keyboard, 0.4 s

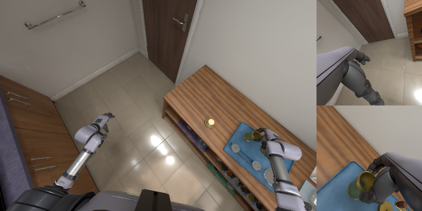R 704 780 72, 0 100 0, 58 1 82, 53, tips 14 12 124, 23 79 125, 5 80 125, -12 41 58, -27 38 53. L -354 771 157, 0 100 0, -16 0 -99, 96, tips 15 12 123, 26 -105 124, 5 -106 125, -16 -106 122, -40 -102 103. Base. Camera 887, 0 93 36, 100 0 0

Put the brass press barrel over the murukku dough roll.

R> a69 r31 w27 q34 x15 ring 0 1 -1 little 0 1 -1
